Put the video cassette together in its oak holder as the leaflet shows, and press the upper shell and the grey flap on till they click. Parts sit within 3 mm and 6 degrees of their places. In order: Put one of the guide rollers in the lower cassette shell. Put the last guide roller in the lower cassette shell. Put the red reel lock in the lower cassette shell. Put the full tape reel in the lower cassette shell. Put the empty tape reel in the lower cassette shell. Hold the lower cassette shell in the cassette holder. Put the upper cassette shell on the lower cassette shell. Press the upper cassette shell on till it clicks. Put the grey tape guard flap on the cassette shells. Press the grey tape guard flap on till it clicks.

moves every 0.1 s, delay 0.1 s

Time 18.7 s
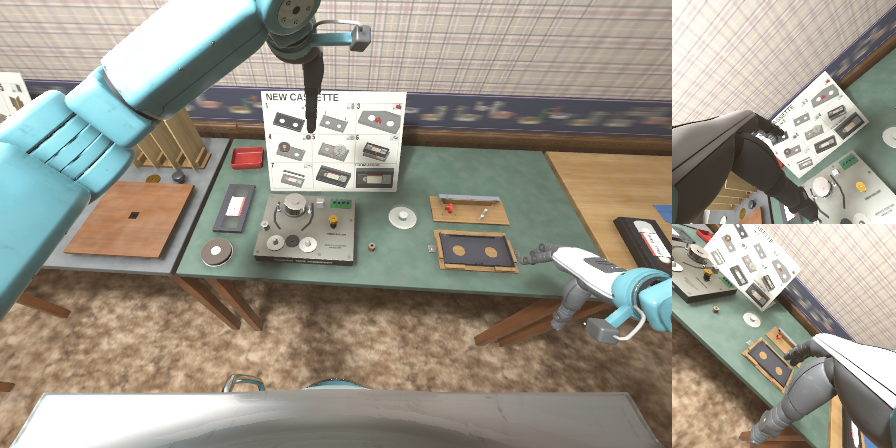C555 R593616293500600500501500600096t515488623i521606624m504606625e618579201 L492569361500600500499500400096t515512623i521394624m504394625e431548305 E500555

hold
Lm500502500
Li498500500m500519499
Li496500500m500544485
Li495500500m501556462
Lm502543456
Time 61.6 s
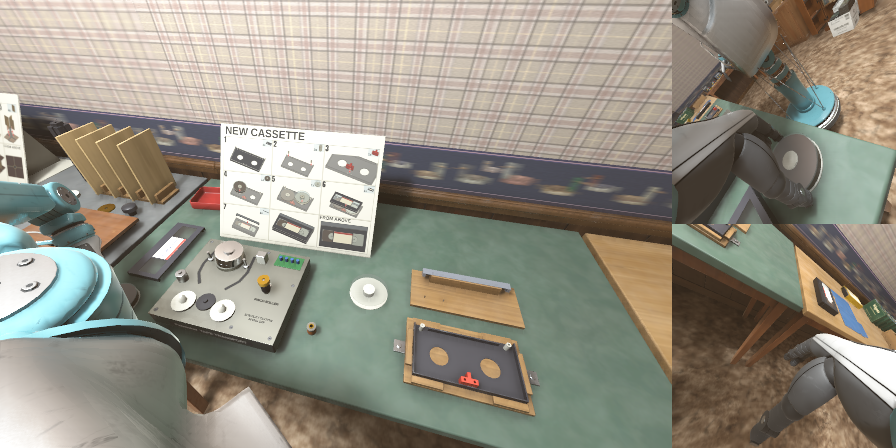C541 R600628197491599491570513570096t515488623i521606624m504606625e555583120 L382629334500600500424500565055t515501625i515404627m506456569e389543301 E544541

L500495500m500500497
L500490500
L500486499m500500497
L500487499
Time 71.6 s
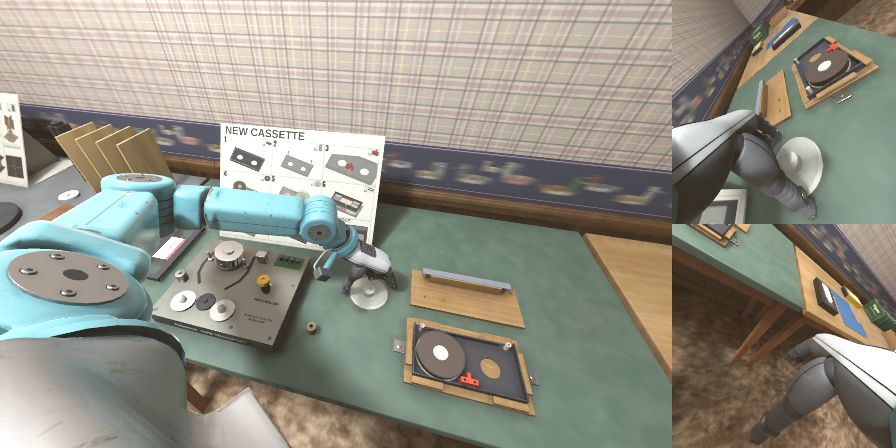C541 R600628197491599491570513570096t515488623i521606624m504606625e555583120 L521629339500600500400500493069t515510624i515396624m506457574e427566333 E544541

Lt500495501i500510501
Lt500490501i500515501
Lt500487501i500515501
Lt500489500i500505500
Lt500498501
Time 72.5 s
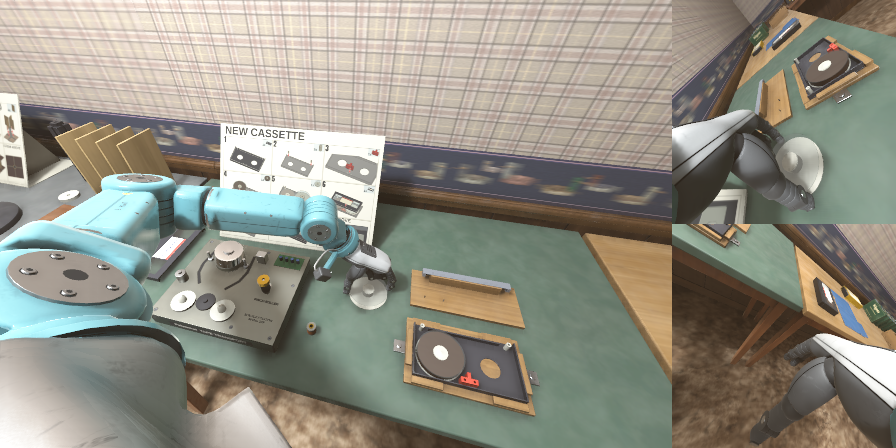C541 R600628197491599491570513570096t515488623i521606624m504606625e555583120 L521629339500600500400500493056t515504624i515408625m506457572e427566333 E544541

L500499500m500500497
L500497500m500500497
L500494500
L500491500m500500497
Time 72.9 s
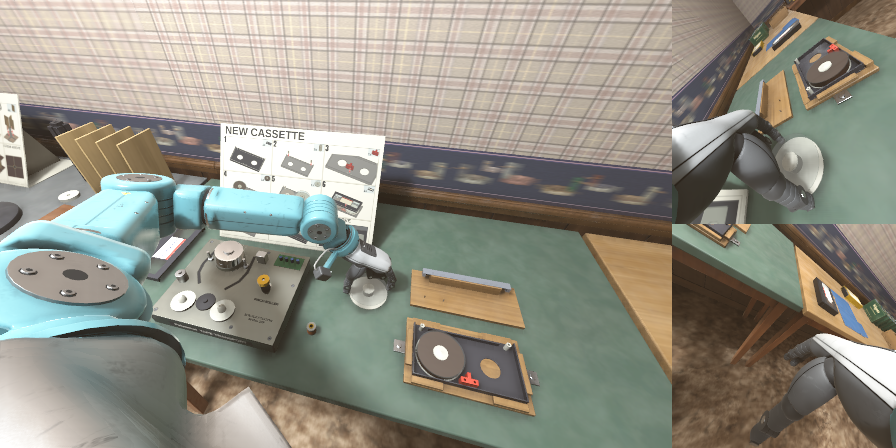C541 R600628197491599491570513570096t515488623i521606624m504606625e555583120 L521629339500600500400500493056t515504624i515409625m506456568e427566333 E544541

L500487500
L500488500
L500493500m500500497
L500498500
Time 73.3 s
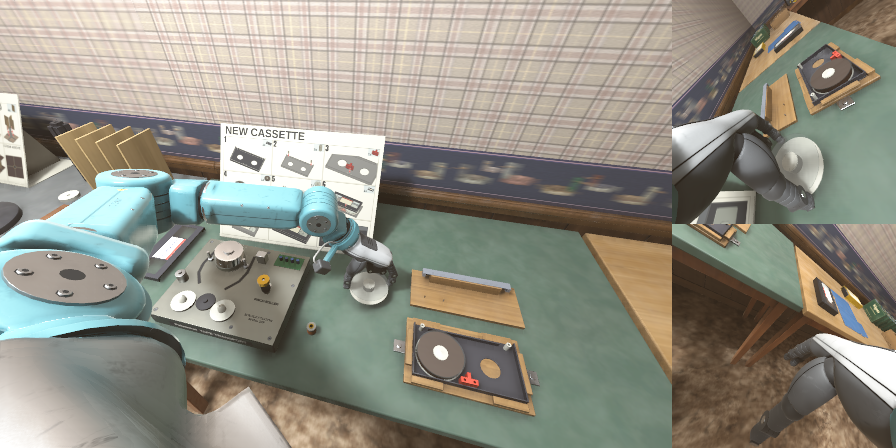C541 R600628197491599491570513570096t515488623i521606624m504606625e555583120 L521624339500600500400500493056t515504624i515409625m506456566e427564333 E544541

hold
Lm500499499
L500498500
L498488499500501499500
L496476498499502498500
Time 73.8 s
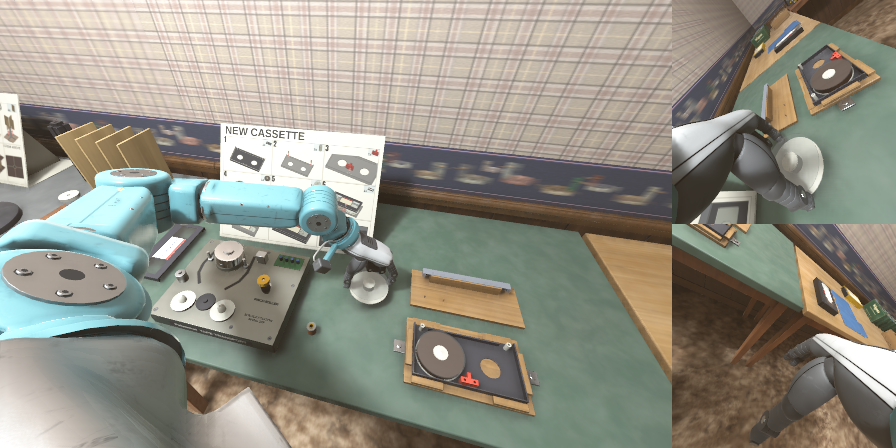C541 R600628197491599491570513570096t515488623i521606624m504606625e555583120 L521624339500600500400500493056t515504624i515409625m506456563e427564333 E544541

L490466496498503496500
L485461493496505494500
L481460491495506492500
L480461491494507491500
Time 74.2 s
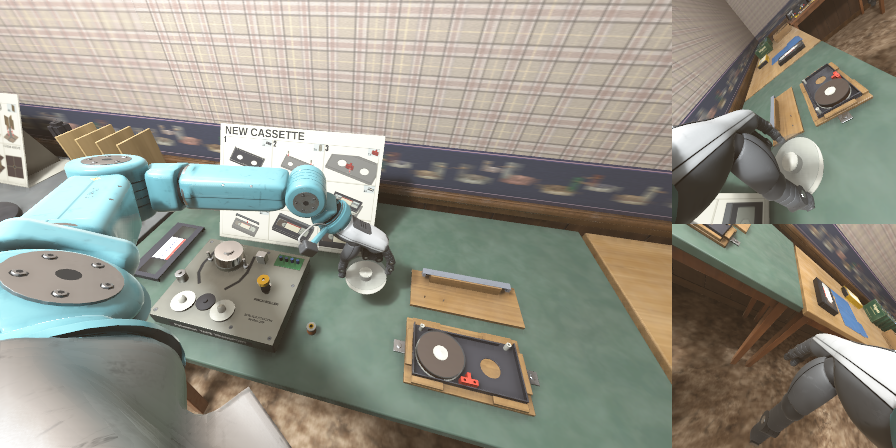C541 R600628197491599491570513570096t515488623i521606624m504606625e555583120 L518611338505600497400505497056t515504624i515409625m506455563e420556332 E544541

L481464491495507492500
L483467492496506492500
L485471493496505493500
L487476494496505494500
